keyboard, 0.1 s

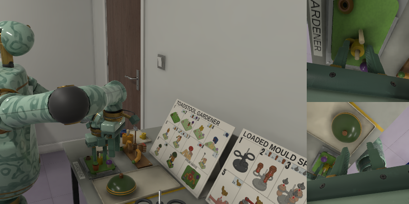R -131 458 925, 0 100 1, -23 1 -97, 37. L -230 612 1158, 0 100 0, 90 0 44, 34. Base. Camera 654, 0 29 96, 100 -1 0

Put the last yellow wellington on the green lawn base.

L> r7 z5
